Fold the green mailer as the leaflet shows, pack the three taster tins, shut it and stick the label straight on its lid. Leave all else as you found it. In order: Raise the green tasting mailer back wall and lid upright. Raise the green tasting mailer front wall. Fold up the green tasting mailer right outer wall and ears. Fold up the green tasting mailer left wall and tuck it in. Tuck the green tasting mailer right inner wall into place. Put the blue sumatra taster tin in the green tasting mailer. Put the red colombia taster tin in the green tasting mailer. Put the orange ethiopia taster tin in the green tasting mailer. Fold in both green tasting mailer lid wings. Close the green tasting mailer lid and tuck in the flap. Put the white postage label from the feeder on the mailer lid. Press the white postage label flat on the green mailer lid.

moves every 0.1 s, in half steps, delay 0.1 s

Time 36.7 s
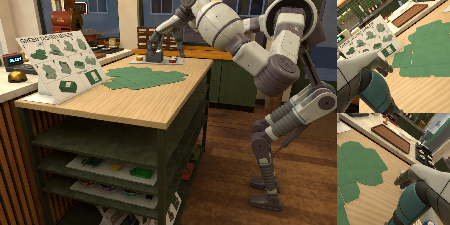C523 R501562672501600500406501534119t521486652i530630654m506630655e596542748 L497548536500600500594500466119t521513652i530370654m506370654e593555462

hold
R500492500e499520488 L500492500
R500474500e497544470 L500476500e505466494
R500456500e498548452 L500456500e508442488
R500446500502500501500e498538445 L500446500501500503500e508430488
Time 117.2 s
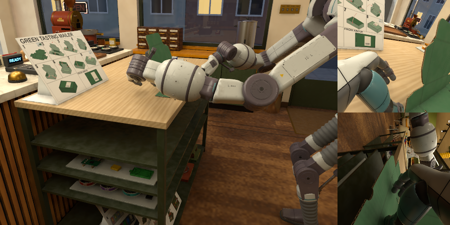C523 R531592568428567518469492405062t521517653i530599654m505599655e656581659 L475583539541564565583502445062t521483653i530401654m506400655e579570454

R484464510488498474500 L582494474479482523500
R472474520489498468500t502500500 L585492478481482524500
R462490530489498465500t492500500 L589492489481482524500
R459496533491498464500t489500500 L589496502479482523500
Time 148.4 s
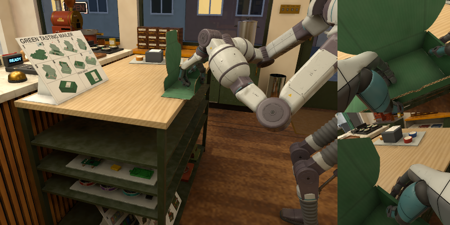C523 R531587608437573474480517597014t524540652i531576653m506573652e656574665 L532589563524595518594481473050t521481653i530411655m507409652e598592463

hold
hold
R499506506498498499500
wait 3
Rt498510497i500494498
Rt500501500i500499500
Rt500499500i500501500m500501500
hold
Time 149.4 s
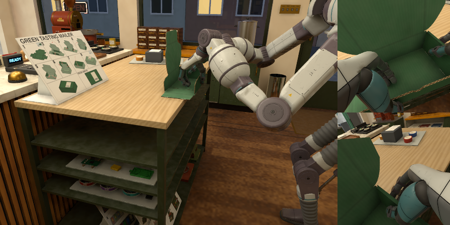C523 R531587608437573474480517596016t524538652i531576653m506573652e656574665 L532589563524595518594481473050t522481653i530411655m507409652e598592463

R498504504t499501499i500502500m500502500
Rt499501499i500502500m500502500
Rt498499499i500503500m500503500
Ri500501500
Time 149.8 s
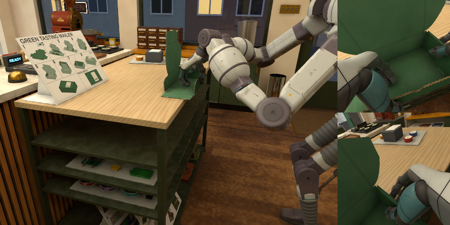C523 R531587609437573473480518596020t525536652i531578653m506575652e656574665 L532589563524595518594481473050t521481653i530411655m507410652e598592463

R499504502506500501500t498500500
R501506498516500504500
R500508496526500506500
R501510494529500505500t498503499
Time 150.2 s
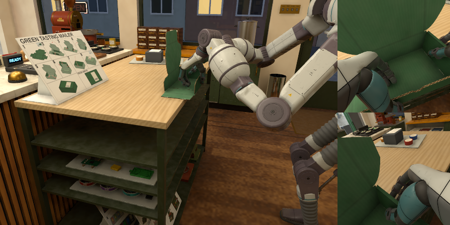C523 R531588609436574478479511597024t525534652i531579653m506577652e656574665 L532589563524595518594481473050t521481653i530411655m507410652e598592463

R498512495530500506500e485498495
R498512495530500506500t497503499e485496495
R499512497522500505500t497503500
R498508499513500502500
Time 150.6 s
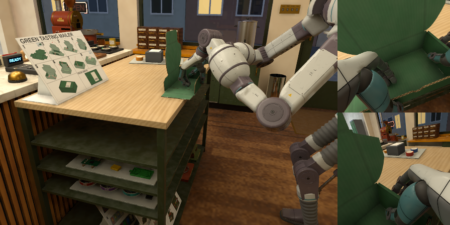C523 R531589608433574494479489597023t524535652i531579653m506577652e653574664 L532589563524595518594481473050t521481653i530411655m507410652e598592463

R499506502t497503500i500499500
Rt497504499
Rt496498501i499504501m500502503
Rt497497501m500500503
hold
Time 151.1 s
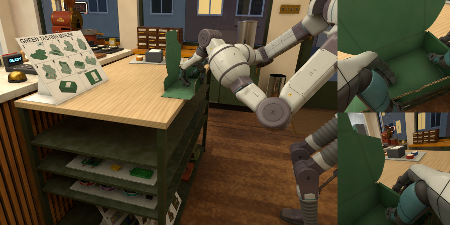C523 R531589608432574496479486597024t524535652i531580654m506578652e653574663 L532589563524595518594481473050t521481653i530411655m507410652e598592463

Rm500496500
Ri500501500m500495500
Rm500495500
Rm500495500
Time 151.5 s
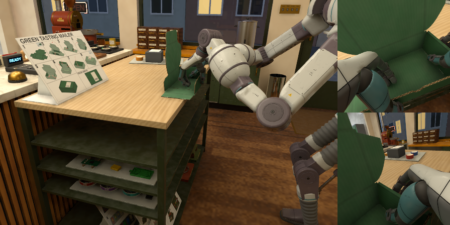C523 R531590608433574496479486597027t523531653i530584654m506575654e653574664 L532589563524595518594481473050t521481653i530411655m507410652e598592463

Ri500501500m500495500
Rm500495500
Rm500495500
Rt499506499i500498500m500499499
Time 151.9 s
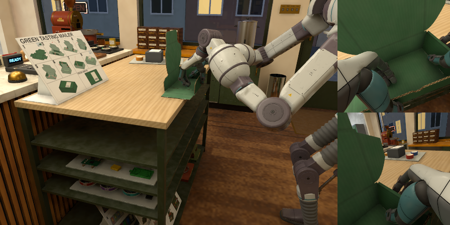C523 R531590608433574496479486597025t523531653i530585654m506569655e653574664 L532589563524595518594481473050t521481653i530411655m507410652e598592463

Rt500517496i500491498m500497498
Rt501522494i500488497m500496497
Rt501523494i500489497m500495497
R497500505494500499500t501522493i500491497m500493496
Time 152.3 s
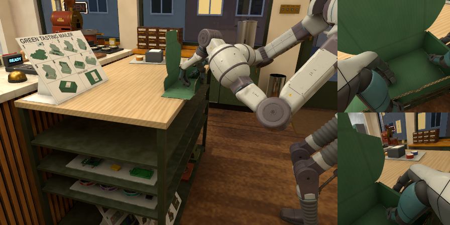C523 R531590608433574496479486597016t523537653i530579653m506567654e653574663 L532589563524595518594481473050t521481653i530411655m507410652e598592463

R497496505482500495500t501520493i500489496m501492496
R496494507474500494500t501513496i500492498m501493497
R496490507471500495500t501515494i499491497m501492496
R498490508470500494500t501516494i499493498e513496513
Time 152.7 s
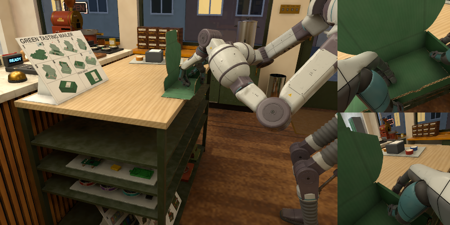C523 R531590608435575489479496598007t523543651i530575652m506566653e654574664 L532589563524595518594481473050t521481653i530411655m507410652e598592463

R500488509469498495500t501521493i500490497m500487494e517494515
R499488506475498496500i500491498m500486494e515494514
R500490504483496498500
Rt501520493m502483492
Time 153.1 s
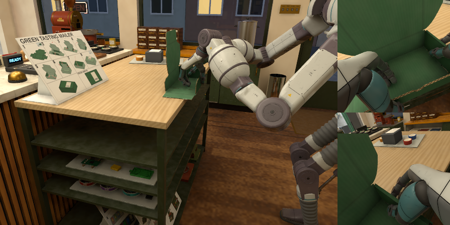C523 R531589609437574478481513597008t523543651i530573652m505568655e655575664 L533589564525595518594481473050t522482653i530411655m507411652e598592463

hold
hold
R499496497504490500500
R496498494517486502500
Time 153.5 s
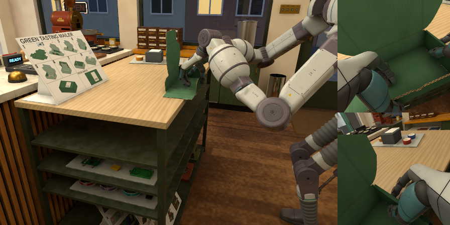C523 R531589609436574478482513597007t522543651i529573652m503568655e655575664 L533589564525595518594481473050t522482653i530411655m507411652e598592463

R498502490524486505500
R500506491526490506500
R500510491520494505500
R499508493512496504500e499498502
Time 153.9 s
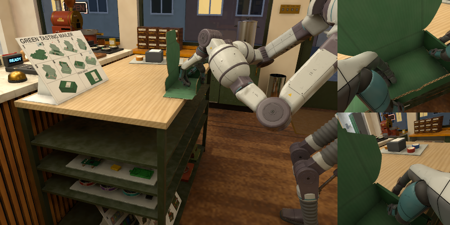C523 R531589609435575488477496597005t524544651i529574653m504564654e654574664 L533589563525595518594481473050t522482653i530411655m507411652e598592463

Rt498518494i500489496e500496504
R498506495t498513496i500492497m502491495
Rt499504499i500497499m501497499
Rt500499500i501500500m500501500
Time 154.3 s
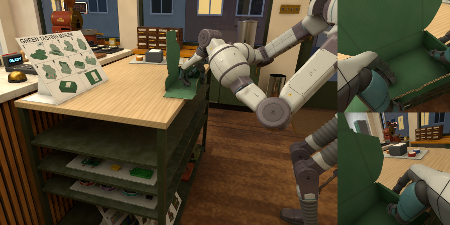C523 R531590608434574491476490596004t525545651i529575653m504563653e654573665 L533589563525595518594481473050t522482653i530411655m507411652e598592463

Ri500501500
Rt499499500m500501500
Rt499499500m500501500
R497504496500500500500t499497500i500502500m500503500
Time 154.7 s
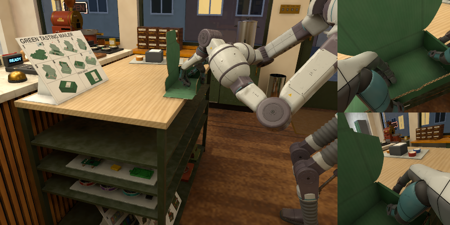C523 R531590608434574491475490596008t525543651i529577653m504566654e654573665 L533589563525595518594481473050t522482653i530411655m507411652e598592463

Rt498491500i500508500m500509500
Rt497488501i501512501m500514500
Rt497491501i501512501m502515500
R497502501t498497502i501504501
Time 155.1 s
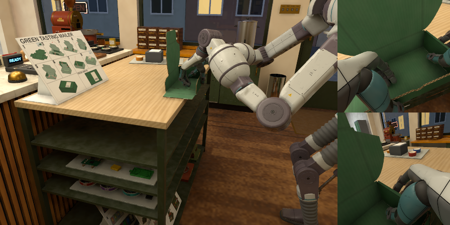C523 R531590608434574491475490596028t523533652i529587654m504577654e654574665 L533589563525595518594481473050t522482653i530411655m507411652e598592463

Ri500499501m502505501
Ri500496500
Ri500496500
Ri500497500
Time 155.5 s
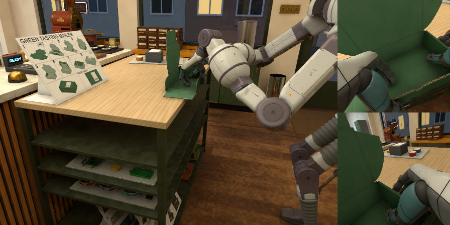C523 R531590608434574491475490596033t522532654i530587655m506584655e654574665 L533589563525595518594481473050t522482653i530411655m507411652e598592463

Ri500497500
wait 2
R496460500502494496500
R492422498506488492500e475460519
R489410499508482488500e469446525
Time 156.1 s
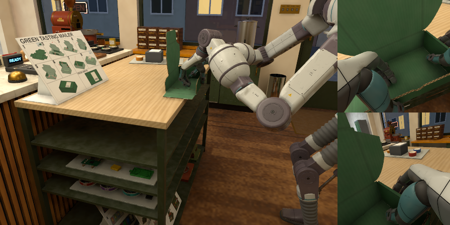C523 R531588608434575490474490596031t522532654i530584655m506584655e654573665 L533589563525595518594481473050t522482653i530411655m507411652e598592463

R490436497508478484500e474448525
R490454502510474480500
R490462502510472480500
R488474505512472481500
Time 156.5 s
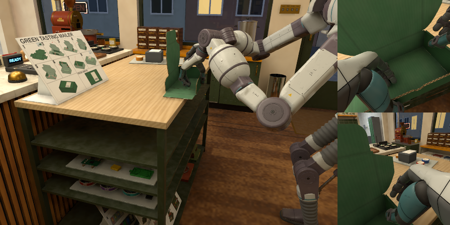C523 R529574607444582486459487590031t522532654i530584655m506584655e648563670 L533589563525595518594481473050t522482653i530411655m507411652e598592463

R488482510512472481500
R491492518511472479500
R494502521510474480500
R496522516506482488500e511480519
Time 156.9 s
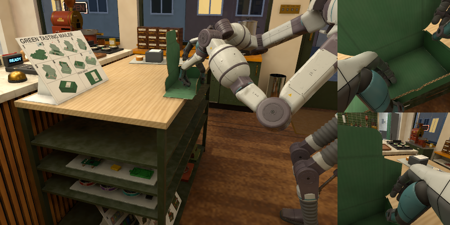C523 R528570609459590484441487579031t522532654i530584655m506584655e647554674 L533589563525595518594481473050t522482653i530411655m507411652e598592463

R497538505e513500509
R498544499e512512499
R498540499
R497528501
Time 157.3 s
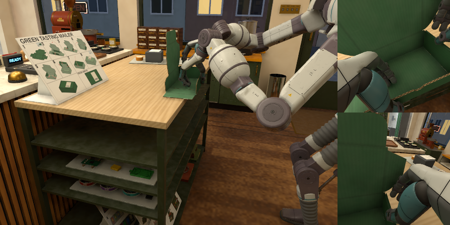C523 R528575611465592483434488574031t523533654i530584655m506584655e648553676 L533589563525595518594481473050t522482653i530411655m507411652e598592463

Rt496499500
Rt494500499
R498506504t493501499
Rt493502499
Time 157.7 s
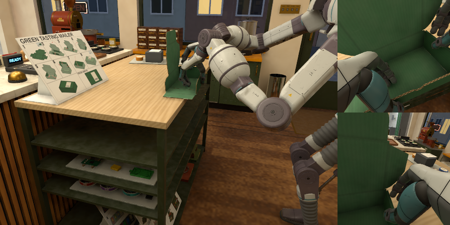C523 R528578610465592483434489574033t526530654i530584655m506584655e649554676 L533589563525595518594481473050t522481653i530411655m507411652e598592463

Rt492503499
Rt492503499
Rt491503499
Rt491504499
R500492504t490504499
R498468499t490504498
R498458504504500496500
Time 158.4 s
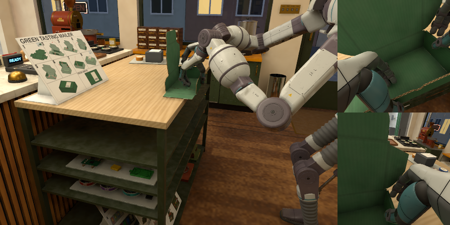C523 R528578610465592483434489574033t523530654i530584655m506584655e649554676 L533589563525595518594481473050t522482653i530411655m507411652e598592463

R499470511513502488500
R500494513514502485500t502500500
R496510507t506498501e485488499
R496520503t507497502e497498501
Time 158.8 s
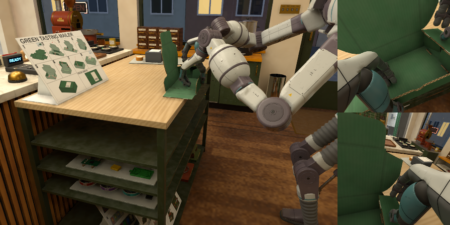C523 R529572612470595489434488574029t515535652i530584655m506584655e644551675 L533589563525595518594481473050t522481653i530411655m507411652e598592463

R497528501t505497502e504506500
R497528501t503498501
R495526502t500498501
hold
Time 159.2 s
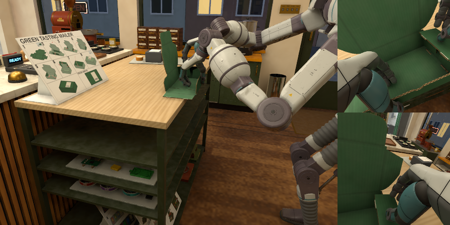C523 R529573612472595490434488574030t524534653i530584655m506584655e644550675 L533589563525595518594481473050t522481653i530411655m507410652e598592463

Rt498496501
hold
R493526501t497496501
hold
R495524502502504501500t496493501i500502500m500501500
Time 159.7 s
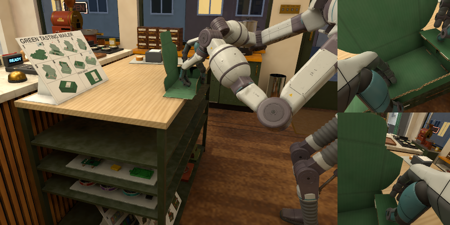C523 R529573612472595489434489574030t524534653i530584655m506584655e644550675 L533589563525595518594481473050t522481653i530411655m507410652e598592463

R496520503500514504500t496491501i500503500m500503500
R500514504497526510500t496490501
R504508504495534513500t496490501
R505504503495536513500t496490501
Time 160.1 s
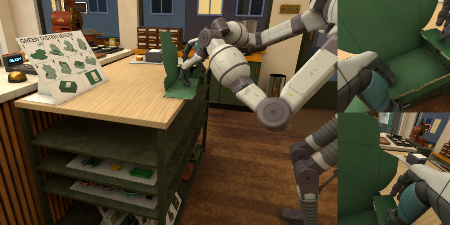C523 R529573613467594490443489582035t522532653i530587655m506587655e644552674 L533589563525595518594481473050t522481653i530411655m507411652e598592463

R505504503489530512500t496487500i500504500m500504500e500522487
R504508504482522513500t496486500i500505500m500505500
R503510508480516512500t497488500
R503512508480514512500t499492500
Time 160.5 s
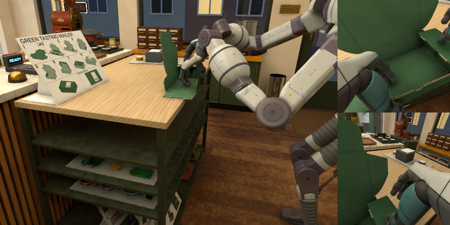C523 R530572614457590488461493592049t520521653i530591655m506591655e644557671 L533589563525595518594481473050t522481653i530411655m507411652e598592463

R503512508480514512500t499495500
R504514506478514513500t500496500i500502500m500502500
R502514505474512512500i500503500m500503500e532522503
R501514507472510511500e533520505
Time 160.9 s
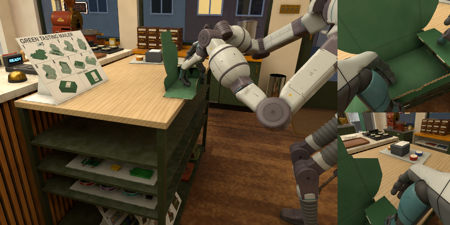C523 R531574615448583480470504595056t520516653i530593655m506593655e650562671 L533589563525595518594481473050t522481653i530411655m507411652e598592463

R501514507472510511500t501500500e536522505
R502516505470508512500t501501500e539526502
R500514504470508512500t501503500e539524502
R500516504470506510500i500501500m500501500
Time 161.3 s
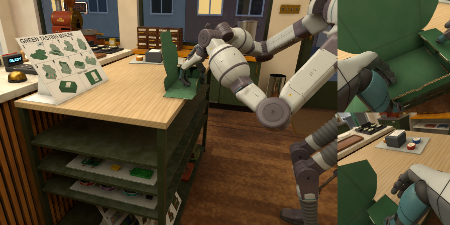C523 R531576616441573467474522594059t520516653i530595655m506595655e657566672 L533589563525595518594481473050t522481653i530411655m507411652e598592463

R497516505469500509500
R493518505466490510500t500502499i500501500
R491518504464486509500t500502499
R491518500464484509500i500501500m500501500e547506513
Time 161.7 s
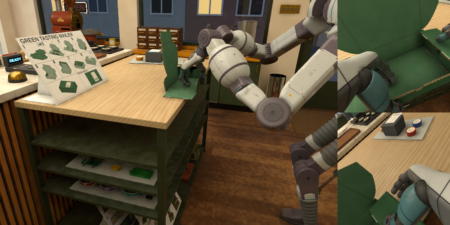C523 R531578616438560450471541586057t521518653i530596655m506596655e665570673 L533589563525595518594481473050t522481653i530411655m507411652e598592463

R490516493473482504500
R488516483487482500500t500501500
R488508474508492502500
R491504473525504504500
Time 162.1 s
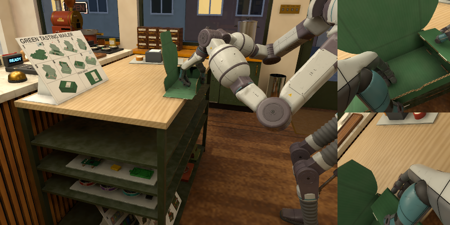C523 R529580613443550435461553575058t522518653i530597655m506597655e671571675 L533589563525595518594480473050t522481653i530411655m507411652e598592463

R495502475529508505500
R496504482525506504500t498503501
R496506487523504503500
R496508487524504501500i500499500m500499500
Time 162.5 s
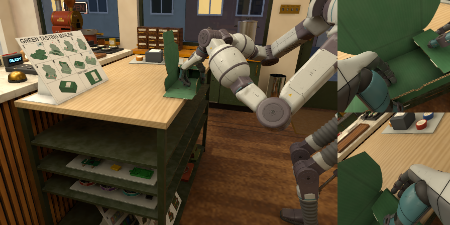C523 R529580610439559447462538585059t523518653i530597655m506597655e666573672 L533589563525595518594480473050t522481653i530411655m507411652e598592463

R495512484526506497500t498504499i500498499m500498499e467500486
R496516480527510496500t498508499i500496499m500497499e459502479
R498518481530514495500t498514498i500493499m500496499e454506472
R499520484532516494500t498521497i500490499m500495499e454508468
